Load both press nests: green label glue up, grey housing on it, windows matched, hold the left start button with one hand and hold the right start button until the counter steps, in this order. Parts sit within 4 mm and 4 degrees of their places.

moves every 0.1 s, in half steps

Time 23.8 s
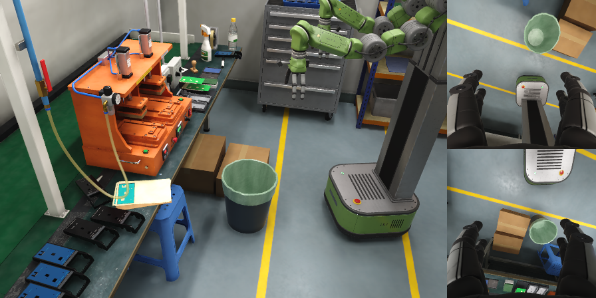C535 R635687745500600500508500400126t518426647i518574647m482574647r482426647e707650735 L584687634500600500492500600126t518574647i518426647m482426647r482574647e660639635

R503498500 L503498500
B501502500
B505506499
B509512497
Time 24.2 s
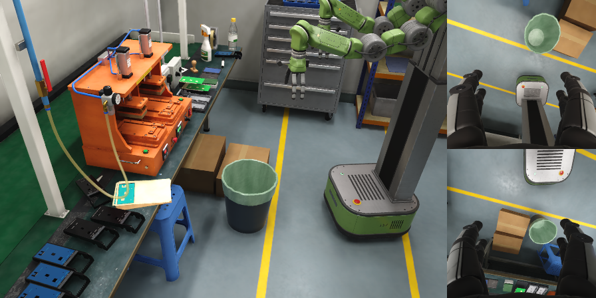C535 R635687744500600500508500400126t518426647i518574647m482574647r482426647e707650733 L583686633500600500492500600126t518574647i518426647m482426647r482574647e659639634

B514518496
B519524496
B523530495
B526535493
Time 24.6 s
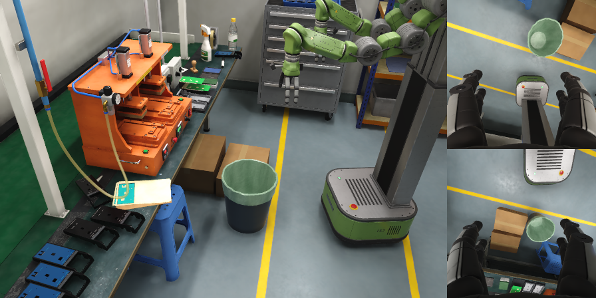C535 R628687733500600500506500400126t518426647i518574647m482574647r482426647e700650723 L574687623500600500494500600126t518574647i518426647m482426647r482574647e651639624

B530539492
B533543492
B536547491
B539549490
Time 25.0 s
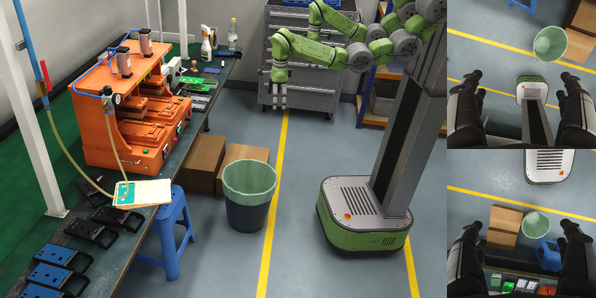C535 R616687716500600500504500400126t518426647i518574647m482574647r482426647e689650704 L559686607500600500496500600126t518574647i518426647m482426647r482574647e637639607

B541552490
B542554490
B543555489
B543556489
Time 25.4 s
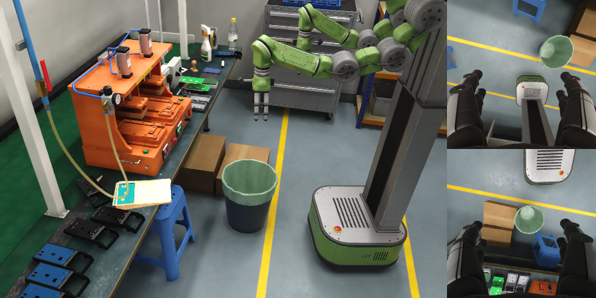C535 R599687694500600500500500400126t518426647i518574647m482574647r482426647e672650681 L540687587500600500500500600126t518574647i518426647m482426647r482574647e618639585

B543556489
B542555489
B542554489
R501500501 B540552490
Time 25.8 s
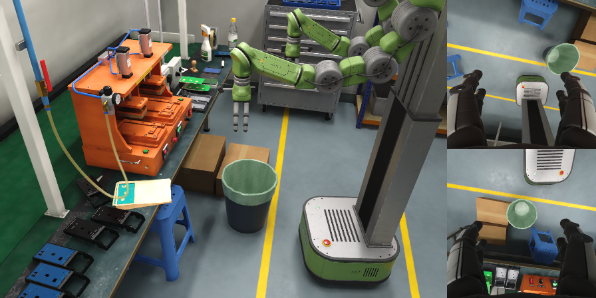C535 R583687673500600500497500400126t518426647i518574647m482574647r482426647e656650657 L520687568500600500503500600126t518574647i518426647m482426647r482574647e598639563

B538549491
B535546491
B533542492
B530538492
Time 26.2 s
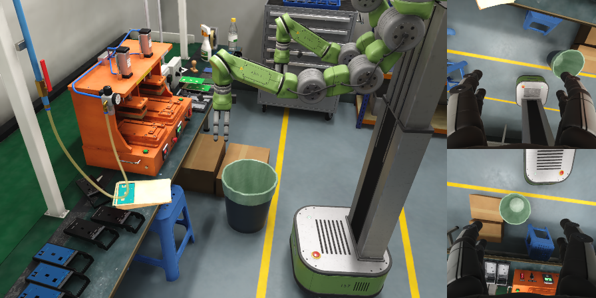C535 R569687656500600500494500400126t518426647i518574647m482574647r482426647e641650638 L503687553500600500506500600126t518574647i518426647m482426647r482574647e580639545

B525533493
B521528495
B517522496
B513516497
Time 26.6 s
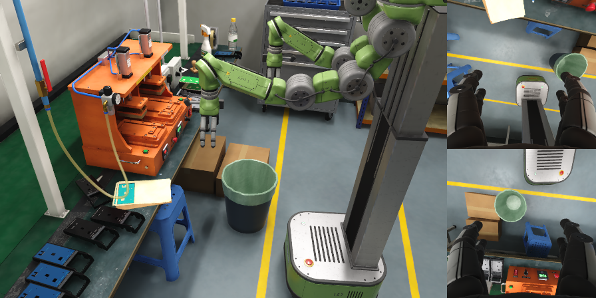C535 R561687646500600500493500400126t518426647i518574647m482574647r482426647e631650626 L493687544500600500507500600126t518574647i518426647m482426647r482574647e569639535

B508511498
B504505499
hold
hold
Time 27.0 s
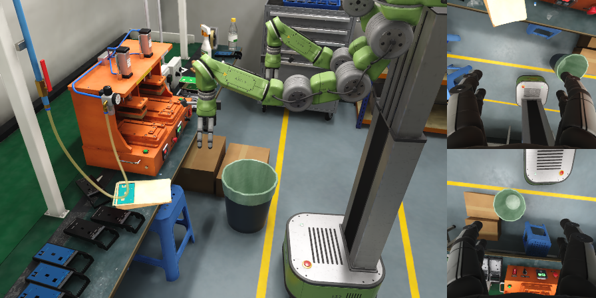C535 R559687645500600500493500400126t518426647i518574647m482574647r482426647e629650623 L491687543500600500507500600126t518574647i518426647m482426647r482574647e567639532

hold
hold
hold
R495500509508500500500t500502500i500499500m500499500r500501500 L500500494500506500500t500498500i500502500m500502500r500498500
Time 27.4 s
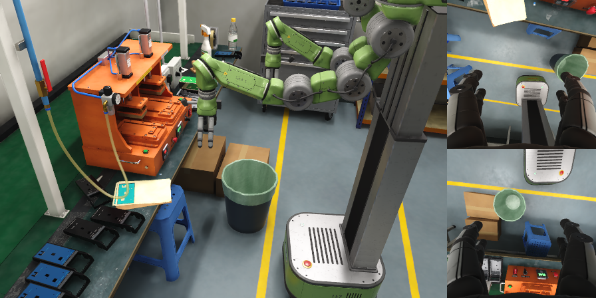C535 R559687646500600501493501400126t518426647i518574647m482574647r482426647e629650623 L491687543500600500508500600126t518574647i518426647m482426647r482574647e566639532

R491500527518500501500t500507500i500493500m500493500r500507500 L504498493500514500500t500495500i500505500m500505500r500495500
R482498552534500502500t500512500i500488500m500488500r500512500e486504503 L507494487500524500500t500495500i500505500m500505500r500495500
R471492577548500504500t500511500i500489500m500489500r500511500e482506502 L508494483500536500500t500496500i500505500m500505500r500495500
R463484597560500509500t500508499i500490499m500490499r500510499 L509494478500546500500t500497500i500504500m500504500r500496500
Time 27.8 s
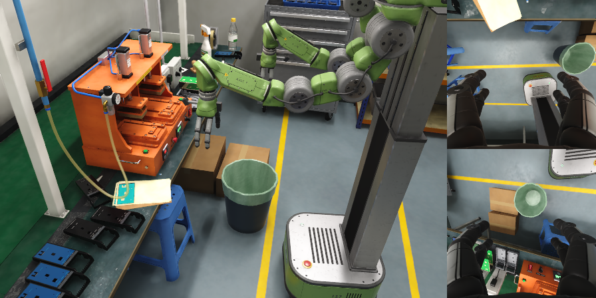C535 R554686660498596529492529404106t518439647i518561647m482561647r482439647e626651624 L492686540500600500530500595119t518568647i518433647m482433647r482567647e567640531

R457476610568500512500t500506500i500489500m500489500r500511500 L509494476500550500500t500497500i500504500m500504500r500496500
R454462613571500518500t500505500i500489500m500489500r500511500 L508492474500552500500t500497500i500504500m500504500r500496500
R454452610570496522500t500506500i500488500m500488500r500512500 L511494474500554500500t500497500i500504500m500504500r500496500
R457442605566492526500t500507500i500489500m500489500r500511500 L511492474500554500500t500497500i500504500m500504500r500496500
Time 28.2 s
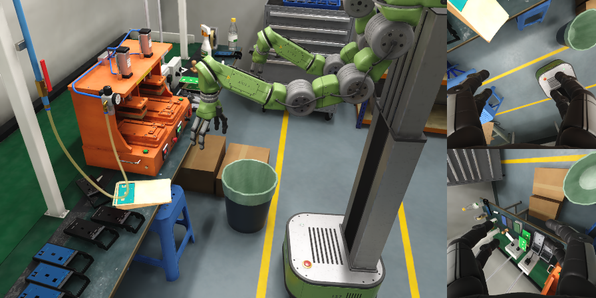C535 R543677686487569571487570430084t518447647i518547647m482547647r482453647e623657624 L494685535500600500565500576109t518564647i518438647m482438647r482562647e568642529

R458436600563488529500t500508500i500489500m500489500r500511500 L512492476500554500500t500497500i500504500m500504500r500496500
R456434591560484529500t500508500i500488500m500488500r500512500 L513492474500552500500t500497500i500504500m500504500r500496500
R454434581557480527500t500509500i500488500m500488500r500512500 L513492474500552500500t500497500i500504500m500504500r500496500
R451438569552474524500t500509500i500488500m500488500r500512500 L513494474500554500500t500497500i500504500m500504500r500496500
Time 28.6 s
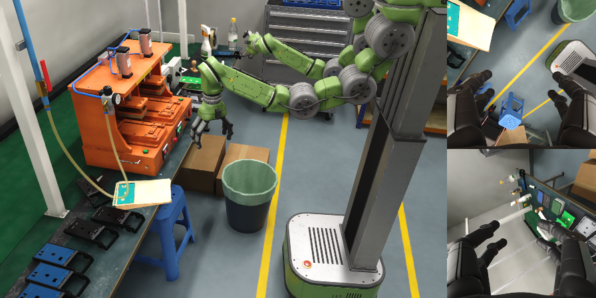C535 R532662706467529590478590463060t518457647i518533647m482533647r482467647e624662625 L496683529499600500590501544101t518559647i518443647m482443647r482557647e570643526

R447446560546468521500t500509500i500488500m500488500r500512500 L516496474499554499500t500497500i500504500m500504500r500496500
R445454550540464516500t500512500i500487500m500487500r500513500 L518494475499552499500t500497500i500504500m500504500r500496500e509494487
R443462543534460510500t500512500i500489500m500489500r500511500e497500506 L519492474500552500500t500496500i500504500m500504500r500496500e514486488
R442476539528456505500t500512500i500494500m500494500r500506500 L520492472500554500500t500496500i500504500m500504500r500496500
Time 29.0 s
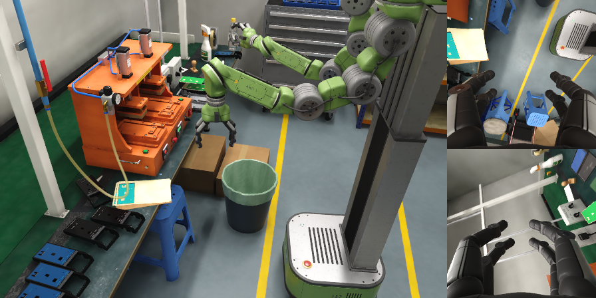C535 R518652716441501581476595482032t518472647i518519647m482519647r482481647e622663627 L500682523500600500600500504092t518555647i518447647m482447647r482553647e573643524

R444486533523456499500t500512500i500496500m500496500r500504500 L520494475500552500500t500496500i500504500m500504500r500496500
R462492522514468497500t500503499i500493498m500493498r500507498 L515496481500536500500t500497500i500505500m500505500r500495500
R482496513506480497500t500509496i500483493m500483493r500517493 L511498488499520499500t500497500i500505500m500505500r500495500
R485502508503486494500t500504500i500501500m500501500r500499500 L508498491500514497500t500496500i500505500m500505500r500495500
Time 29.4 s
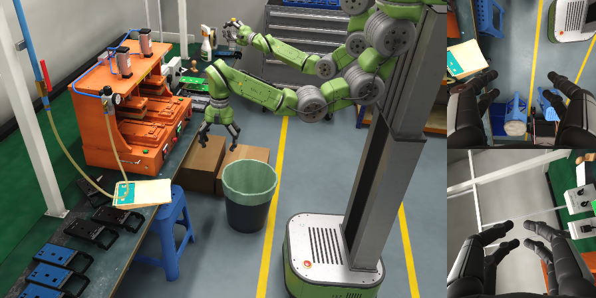C535 R510651720426496567482597486010t518482645i518508643m482508643r482492643e618659632 L502682520500600500598500480082t518551647i518453647m482453647r482547647e575644522

R482502508503486494500t500506499i500496499m500496499r500504499 L508496491501514499500t500496500i500505500m500505500r500495500
R490498507503488497500t500497502i500509503m500509503r500491503 L508496491500514500500t500496500i500505500m500505500r500495500
R499494507501494499500t500499501 L510498493500514500500t500496500i500505500m500505500r500495500
R499496504501494499500 L508496494500514500500t500496500i500505500m500505500r500495500
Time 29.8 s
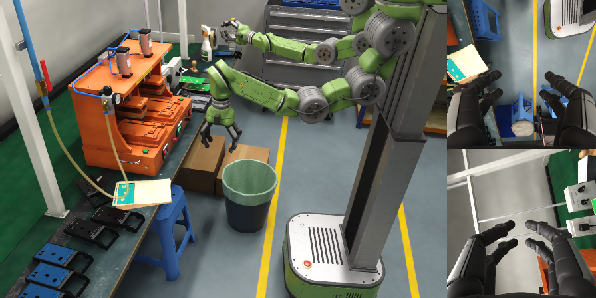C535 R507650722421497562485598487017t518482646i518515646m482515646r482485646e616643635 L504681518500600500595500469071t518546647i518459647m482459647r482541647e576644522

R499496501 L505496494500510500500t500497500i500505500m500505500r500495500
Lt500496500i500505500m500505500r500495500
L503500500500502500500t500495500i500505500m500505500r500495500
L503500500t500495500i500505500m500505500r500495500
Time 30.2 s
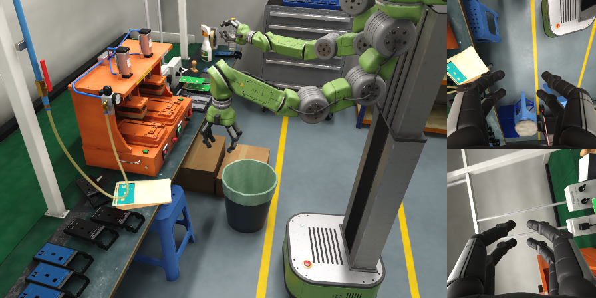C535 R507651722420497561486598487018t518483646i518517646m482517646r482483646e615638636 L504681518500600500594500465060t518541647i518464647m482464647r482536647e576644522

Lt500495500i500505500m500505500r500495500
Lt500495500i500505500m500505500r500495500
Lt500495500i500505500m500505500r500495500
R506496500 L504498498t500495500i500505500m500505500r500495500
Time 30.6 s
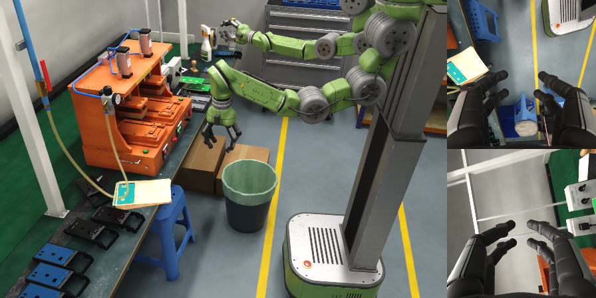C535 R507650722420497561486598487018t518483646i518517646m482517646r482483646e615638636 L504681518500600500594500465048t518534647i518470647m482470647r482530647e576644522

R507496498 L504496498t500495500i500505500m500505500r500495500
L504498498t500495500i500505500m500505500r500495500
Lt500494500i500505500m500505500r500495500
L503498500t500494500i500505500m500505500r500495500
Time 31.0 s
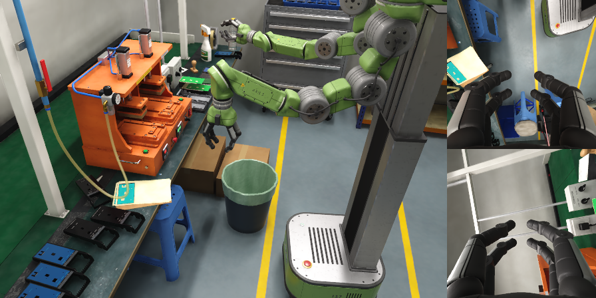C535 R507650722421497561486598487018t518483646i518517646m482517646r482483646e616638635 L504681518500600500594500466036t518528647i518476647m482476647r482524647e577644521

Lt500494500i500505500m500505500r500495500
Lt500494500i500505500m500505500r500495500
Lt500494500i500505500m500505500r500495500
Lt500494500i500506500m500506500r500494500
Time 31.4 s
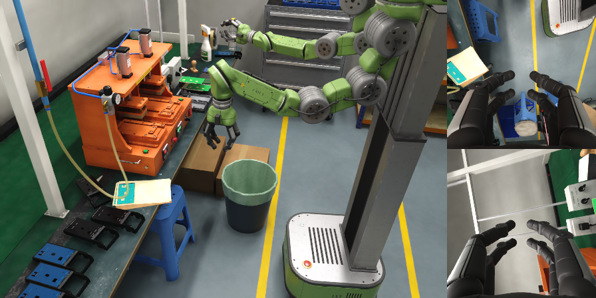C535 R507650722421497561486598487018t518483646i518517646m482517646r482483646e616638635 L504681518500600500594500466022t518520647i518482647m482482647r482518647e577644522

Lt500494500i500506500m500506500r500494500
Lt500494500i500506500m500506500r500494500
Lt500494500i500506500m500506500r500494500
Lt500494500i500506500m500506500r500494500
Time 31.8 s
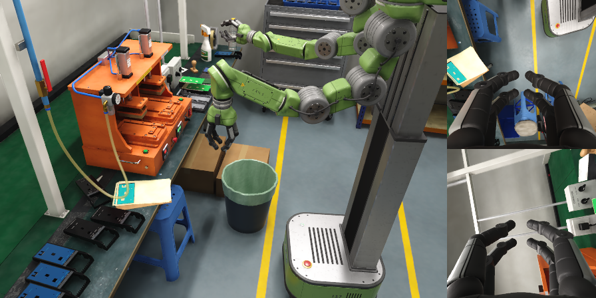C535 R507650722421497561486598487018t518483646i518517646m482517646r482483646e616638635 L504681518500600500594500466009t518513647i518488647m482488647r482512647e577644522

Lt500494500i500506500m500506500r500494500
Lt500494500i500506500m500506500r500494500
Li500502499m500502499r500498499
Re500508500 Lt500493497i500511495m500511495r500489495
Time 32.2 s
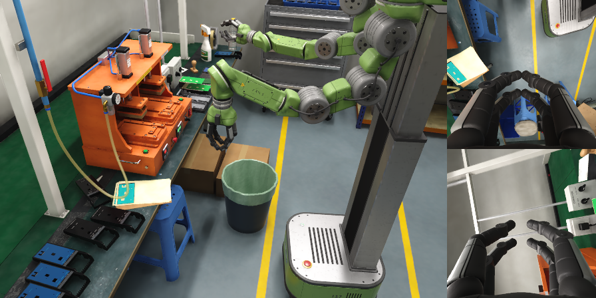C535 R507650722421497561486598487018t518483646i518517646m482517646r482483646e616638635 L504681518500600500594500466000t518507647i518493647m482493647r482507647e577644522

Lt500484491i500524487m500524487r500476487
Lt500482490i500527485m500526485r500474485
R501496499500498500500 Lt500490495i500516492m500516492r500484492
Lt500498499i500505498m500505498r500495498
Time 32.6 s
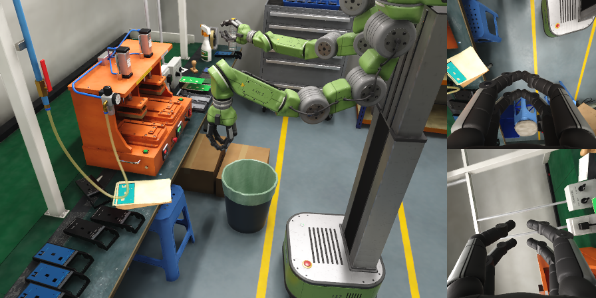C535 R507650722420497560486598486018t518483646i518517646m482517646r482483646e616638636 L504681518500600500594500465000t518505646i518495646m482495646r482505646e577644522

R503498500 Lt500499498i500504498m500504498r500496498
Lt500498498i500504498m500504498r500496498
Li500504498
Lt500497499
hold
Lm500504498r500496498
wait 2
R501498501500500497500 L506498497500506500500
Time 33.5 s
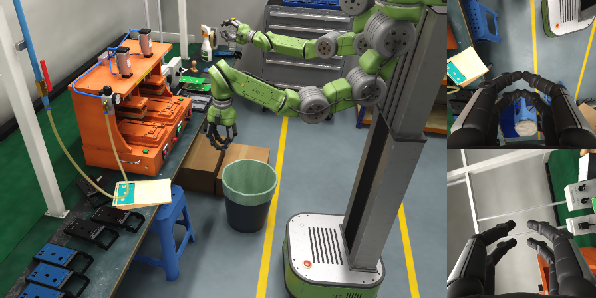C535 R507650722420497560486598486018t518483646i518517646m482517646r482483646e616637636 L504681518500600500594500465000t518507646i518495646m482494646r482506646e577644522

R502498504500498494500e496494504 L510498493500512500500
R499494507500492492500e496490510 L514496488499522501500i500503498e510496495
R498496511500490489500e496494507 L519492482500534503500t500498498e517492494
R496496516500488486500e493534516 L526492478501544501500e522490494
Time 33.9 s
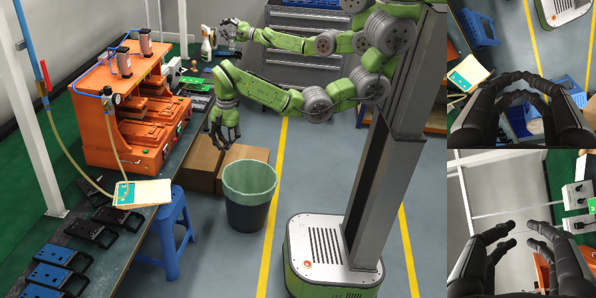C535 R506649723417501556492599486018t518483646i518517646m482517646r482483646e615635637 L507680516499600500587501450000t518507646i518494646m482494646r482506646e580644521

R494498519498484482500e489522523 L529494475500552500500t500498499e520496491
R494494524496484477500e491506519 L530494474499554499500i500503499e521496492
R495494523498486479500e491500516 L530492474500554500500e524492492
R494498519498484482500e491504516 L535496472500554500500e527494492
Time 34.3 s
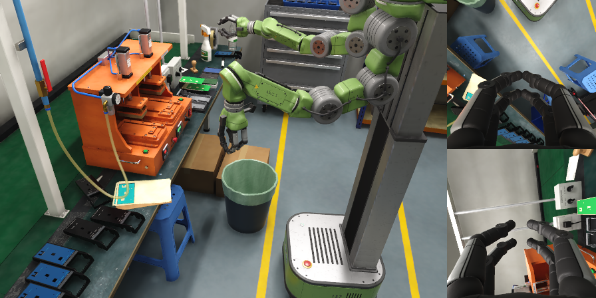C535 R504649728412515545509598485018t518483646i518517646m482517646r482483646e613639642 L514679509499600500556501417000t518507646i518494646m482494646r482506646e585643519

R494494519498484482500e488502519 L535494472500554500500e527494495
R494494519499484480500e488502519 L537494472499552499500m500503498r500497498e527494495
R491494519499484480500e486502520 L537492472499552499500e527494495
R492494520497484480500e485500522 L537492472500554500500e527494495
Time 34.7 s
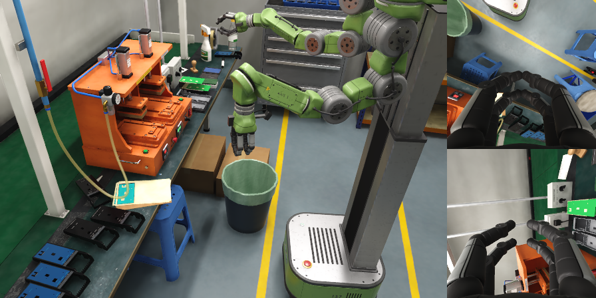C535 R502649732411528535525596487018t518483646i518517646m482517646r482483646e608639650 L521677503499600500519500402000t518507646i518494646m482494646r482507646e592642518

R491492519498482482500 L537494472500554500500e528494496
R492494517499484483500e484482529 L540496472499554499500i500504499e528492496
R495494514498488484500e488494519 L540494472499554499500e527492498
R497496509498492487500 L537496475500548500500e524494498
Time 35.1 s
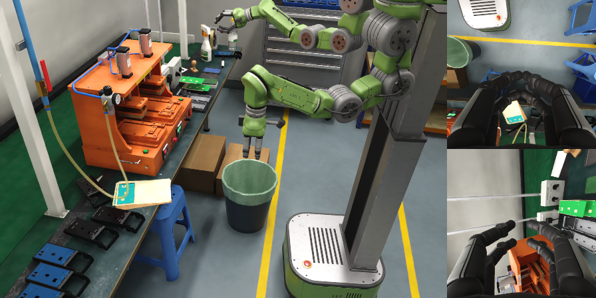C535 R500649735411539526537592489018t518483646i518517646m482517646r482483646e603637658 L530676497499600500479500402000t518508646i518495646m482493646r482507646e599641517

R497492506498494493500e491488513 L530494476500542500500e521492498
R501496501500496497500e495498509 L522496482499530499500e514492500
Re499506504 L515500490499518499500e508494500
R501496499 L508498494500510500500
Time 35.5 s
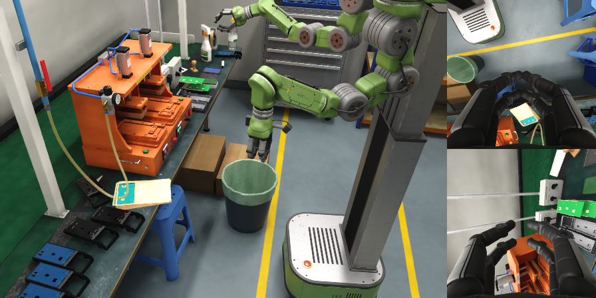C535 R500648736412541523540591490018t518483646i518517646m482517646r482483646e602636661 L534676495499600500460499408000t518508646i518495646m482493646r482507646e603639517

hold
hold
L501500499
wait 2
R503500497
R503506497e500508500 L501506499e497506500
